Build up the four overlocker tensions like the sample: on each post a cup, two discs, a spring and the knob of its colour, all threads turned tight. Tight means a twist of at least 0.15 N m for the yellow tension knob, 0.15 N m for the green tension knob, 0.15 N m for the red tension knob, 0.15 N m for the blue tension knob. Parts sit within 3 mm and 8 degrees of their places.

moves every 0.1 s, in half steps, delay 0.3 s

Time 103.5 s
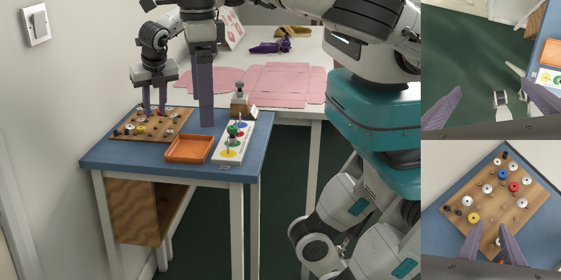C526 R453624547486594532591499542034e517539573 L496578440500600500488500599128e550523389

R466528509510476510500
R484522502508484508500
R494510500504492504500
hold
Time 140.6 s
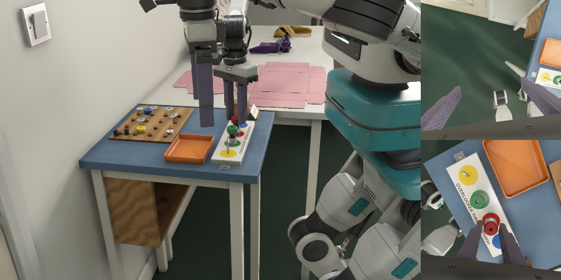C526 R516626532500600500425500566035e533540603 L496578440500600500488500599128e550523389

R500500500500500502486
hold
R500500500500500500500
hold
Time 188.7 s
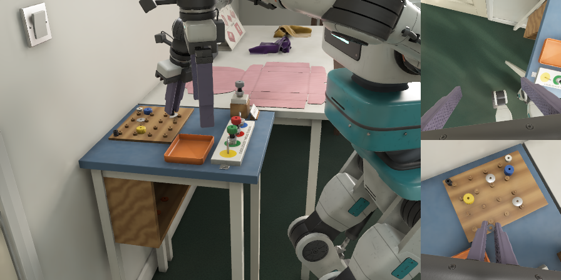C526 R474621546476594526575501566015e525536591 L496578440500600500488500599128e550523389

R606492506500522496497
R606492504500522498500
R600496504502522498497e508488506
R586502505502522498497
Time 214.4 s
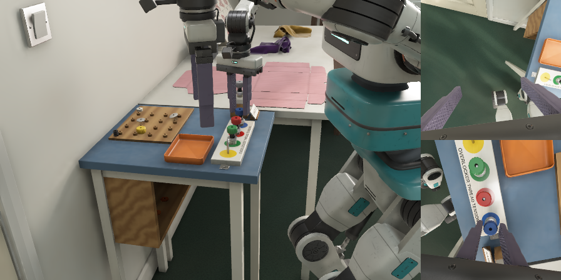C526 R520626548500600500417500555035e546544617 L496578440500600500488500599128e550523389

hold
hold
hold
hold
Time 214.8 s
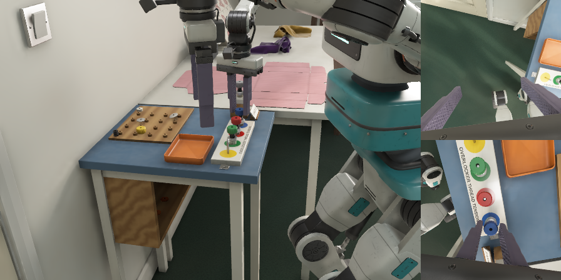C526 R520626547500600500416499555031e546544616 L496578440500600500488500599128e550523389

R500500502500500500492
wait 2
R500500502500546500500e502496502
R500500502500592500500
R500500502500608500500e502494502
R500500502498608500500
R500500500500608500500
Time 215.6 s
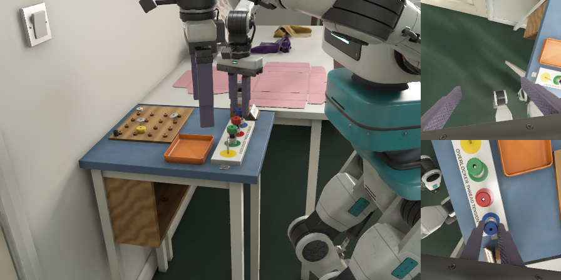C526 R520626547500600500425500566028e546543616 L496578440500600500488500599128e550523389

R500500500500608500500
R500500500498608500500e502496500
R500500500498608500500
R500500500500606500500
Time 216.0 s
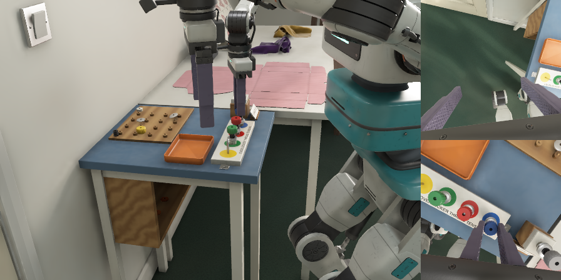C526 R520626548500600500497500600028e546543616 L496578440500600500488500599128e550523389

R500500500500606500500
R500500500498608500500e502496498
R500500500500608500500
R500500500500608500500
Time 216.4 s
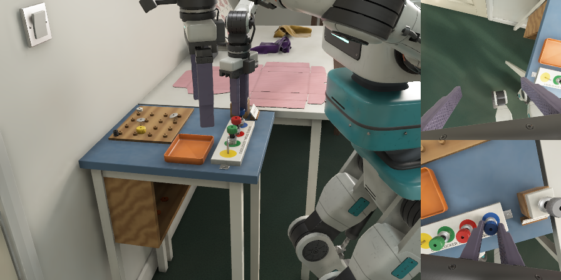C526 R520626548500600500578500563028e546543616 L496578440500600500488500599128e550523389

R500500498500608500500
R498500498500606500500e500498502
R498500498500606500500
R498500500500608500500
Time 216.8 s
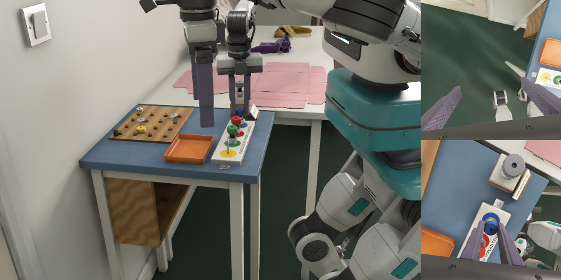C526 R520626548500600500600500496028e546543616 L496578440500600500488500599128e550523389

R498500500500608502500e502498502
R498500500500608502500
R498500500500608500500
R498500500500606500500e500498500
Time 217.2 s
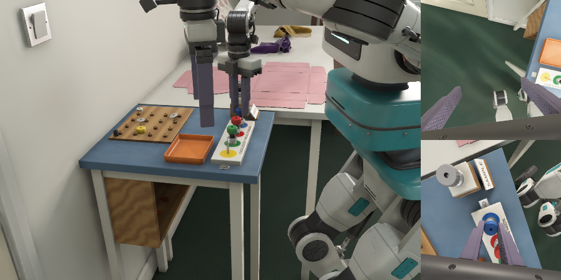C526 R520626548501600500565500424028e546543616 L496578440500600500488500599128e550523389

R498500500500606502500
R498500500500608502500
R498500500500608500500e498496496
R498500500500608500500
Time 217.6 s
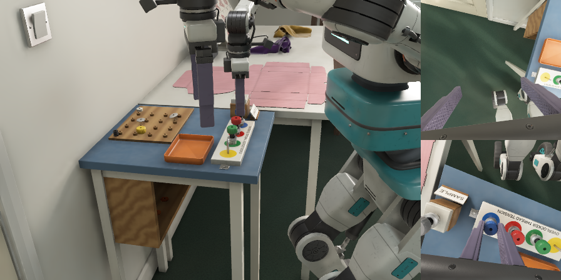C526 R520626548501600500489500401028e546543616 L496578440500600500488500599128e550523389

R498500502500608500500
R498500502500608500500
R498500502500600500500e500496498
R498500502500562500500
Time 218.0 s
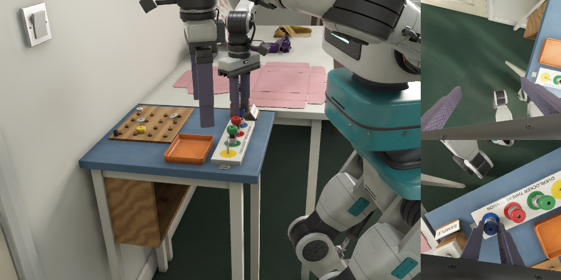C526 R520626547500600500419500441028e546542616 L496578440500600500488500599128e550523389

hold
hold
hold
R500500502502500500510
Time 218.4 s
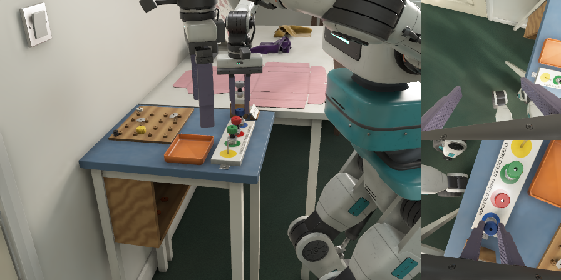C526 R520626547500600500400500504028e546542616 L496578440500600500488500599128e550523389

R500500502502500500507
hold
hold
hold
R500500500
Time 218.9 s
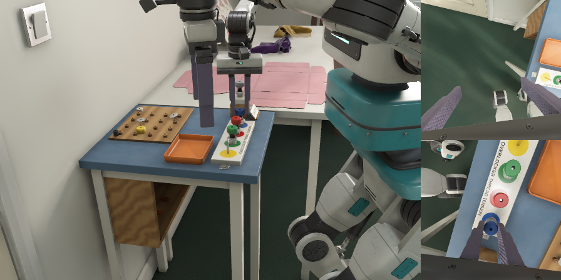C526 R520626547500600500400500506028e546542616 L496578440500600500488500599128e550523389

R500500500500474500500
R500500500500430500500
R500500500500402500500
R500500500500394500500e502498502
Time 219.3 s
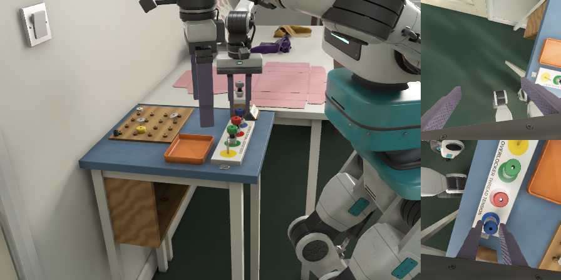C526 R520626548500600500400500506035e546542616 L496578440500600500488500599128e550523389

R500500500500394500500
R500500498500392500500
R500500500500392500500e500500500
R500500500500392500500
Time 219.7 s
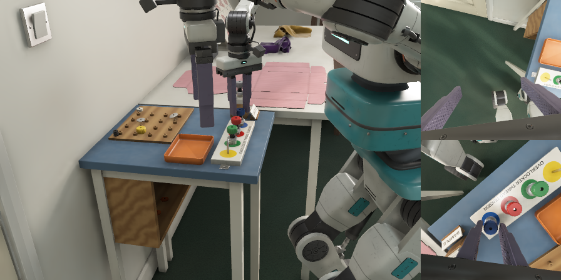C526 R520626548500600500417500444035e546543616 L496578440500600500488500599128e550523389

R500500500500394500500
R500502500500394500500e500498500
R500500500500392500500
R500498500500392500500
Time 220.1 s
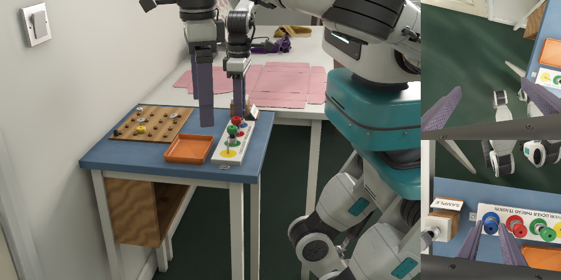C526 R520626548500600500485500401035e546543616 L496578440500600500488500599128e550523389

R500500500500392500500e502498502
R500502500500392500500
R500500500500394500500
R500500500500394500500
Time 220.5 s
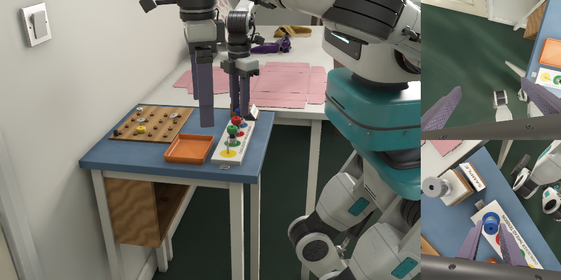C526 R520626548500600500562500422035e546543616 L496578440500600500488500599128e550523389

R500500500500392500500e500496500
R500500500500392500500
R500500500500392500500
R500500500500394500500
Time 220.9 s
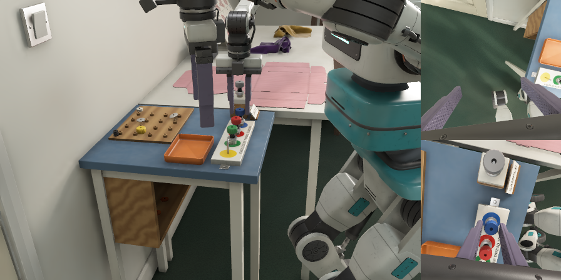C526 R520626548500600500600500492035e546543617 L496578440500600500488500599128e550523389

R500500500500394500500e500494498
R500500500500392500500
R500498500500392500500
R500500502502392500500
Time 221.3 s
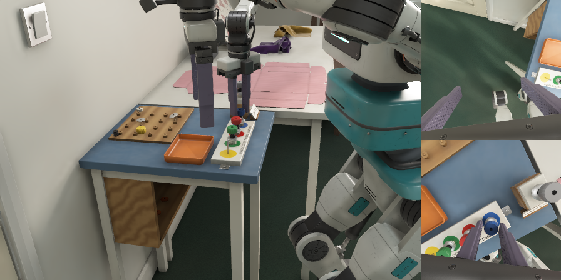C526 R520626548500600500566500575035e546543617 L496578440500600500488500599128e550523389

R500502500502392500500e496496498
R500500500500394500500
R500498500500394500500
R500500500500392500500
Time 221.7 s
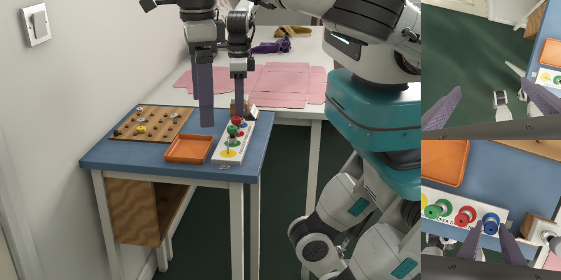C526 R520626548500600500500500600035e546543617 L496578440500600500488500599128e550523389

R500500500500416500500e500496500
R500500500500462500500
hold
R500502500500500500500
